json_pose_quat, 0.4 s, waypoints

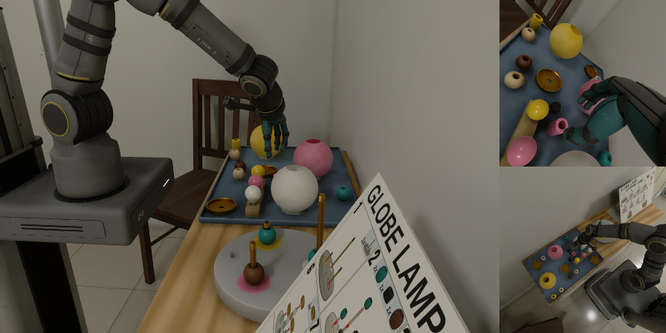R 433 169 116, -2 0 -100, 37 93 -1, 43, tips 12 12 104, 18 67 105, 3 68 105. Base. Camera 479 -659 410, -12 92 -38, 99 12 -3
{"arm": {"position": [0.433, 0.169, 0.116], "rotation": [0.009, -0.188, -0.982, 0.001], "gripper": 0.043, "thumb": [0.012, 0.012, 0.104], "index": [0.018, 0.067, 0.105], "middle": [0.003, 0.068, 0.105]}, "base": [0.000, 0.000, 0.000]}

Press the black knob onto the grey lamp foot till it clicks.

{"arm": {"position": [0.433, 0.214, 0.076], "rotation": [-0.001, -0.165, -0.986, 0.000], "gripper": 0.044, "thumb": [0.012, 0.011, 0.104]}}
